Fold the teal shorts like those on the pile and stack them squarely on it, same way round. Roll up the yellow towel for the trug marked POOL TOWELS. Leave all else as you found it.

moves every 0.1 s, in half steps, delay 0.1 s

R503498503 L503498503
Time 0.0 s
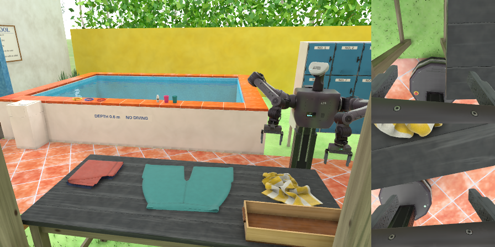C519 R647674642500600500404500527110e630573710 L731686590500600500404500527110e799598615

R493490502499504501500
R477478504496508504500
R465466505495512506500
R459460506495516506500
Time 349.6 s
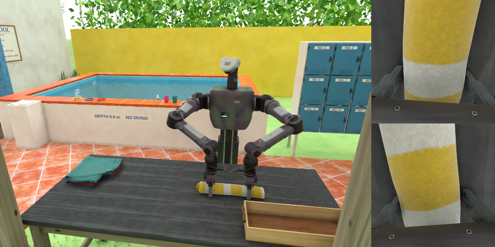C519 R538720571500600500485500401092e485617610 L593720564500600500515500599092e655616584

hold
R501498501500500500497 L500498503500500500497
hold
R500498503500500500497 L501498501500500500497
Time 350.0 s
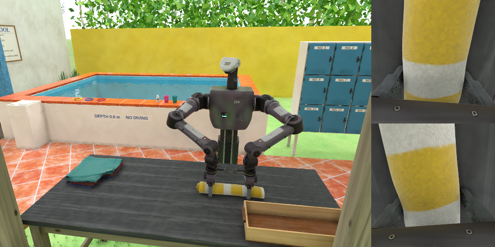C519 R538720571500600500485500401086e485617610 L593720564500600500515500599086e655616584

hold
R500498503499500501497 L501498501500500500497
hold
R501500501500500500500
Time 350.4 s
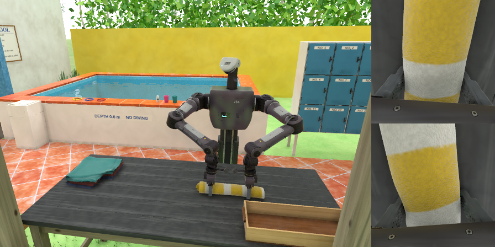C519 R538719571500600500485500401080e485617610 L593720564500600500515500599080e655616584

L499500501
R500498503500500500497 L499500501499500501497
hold
R499498501500500500497 L502498504500500500497
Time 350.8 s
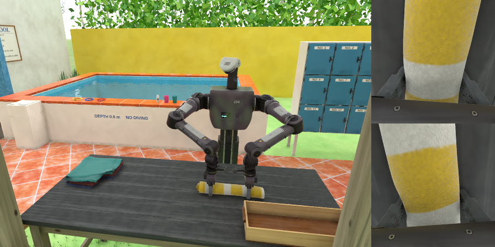C519 R538720571500600500485500401077e485617610 L593720564500600500515500599077e655616584

L500498503
R500500503500500500497 L499498501500500500497
hold
R500498503500500500497 L501498501500500500497
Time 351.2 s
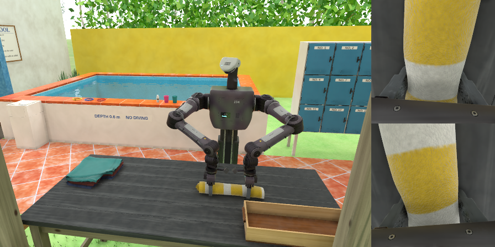C519 R538720571500600500485500401071e485617610 L592720564500600500515500599071e655616584

hold
R500498500500500500497 L500500503500500500497
L500500503
hold
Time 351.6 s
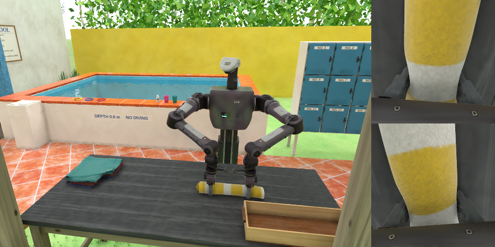C519 R538720571500600501485501401065e485617610 L593720564500600500515500599065e655616584

hold
R500500503499500499497 L500498503500500500497
hold
R500498503500500500497 L501498501500500500497
hold
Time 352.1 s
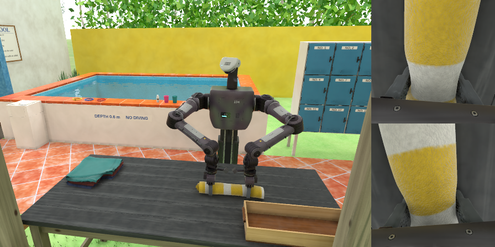C519 R538720571501600500485500401062e484617610 L593720564500600500515500599062e655616584

R501498501500500500497 L501500501499500499497
hold
R500500503500500500497 L500498503500500500497
hold
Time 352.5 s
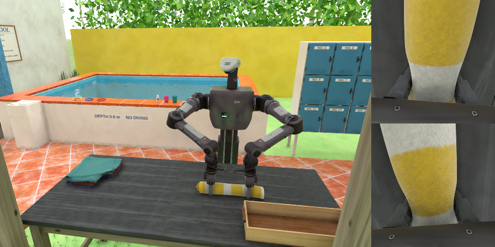C519 R538719571500600500485500401056e485617610 L593720564500600500515500599057e655616584

R499500501499500501497 L499500501500500500497
hold
R500498503500500500500
hold
